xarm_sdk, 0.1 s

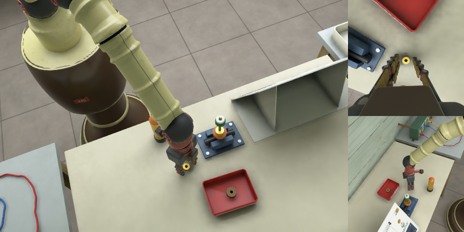R 569 370 26, 1 0 -100, 72 -69 1, 42. Camera 932 381 995, -50 -2 -87, 16 98 -11
arm.set_servo_cartesian([568.5, 370.3, 26.1, 179.7, -0.1, 46.1])
arm.set_gripper_position(268)

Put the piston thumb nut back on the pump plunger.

arm.set_servo_cartesian([568.8, 371.0, 24.3, 179.6, -0.2, 46.1])
arm.set_gripper_position(120)
